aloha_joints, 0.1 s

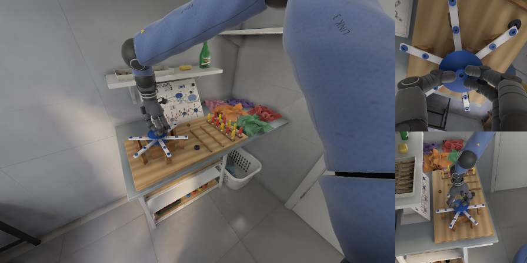R joints 130 8 -120 101 -60 34 -38, 707 90 131, 0 -1 -100, -76 -65 1, 16, tips 0 -22 158, 15 17 160, -15 16 160. Torso joints 483. Base. Head -10 35. Camera 143 -17 515, 81 -14 -58, -17 -99 0
[2.267, 0.138, -2.087, 1.770, -1.047, 0.596, -0.671, 0.10, 0.000, -0.022, 0.158, 0.015, 0.017, 0.160, -0.015, 0.016, 0.160, 0.483, 0.000, 0.000, 0.000, -0.171, 0.610]

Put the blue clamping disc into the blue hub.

[2.264, 0.130, -2.091, 1.766, -1.053, 0.598, -0.672, 0.01, 0.000, -0.018, 0.157, 0.015, 0.012, 0.158, -0.015, 0.013, 0.159, 0.483, 0.000, 0.000, 0.000, -0.169, 0.611]
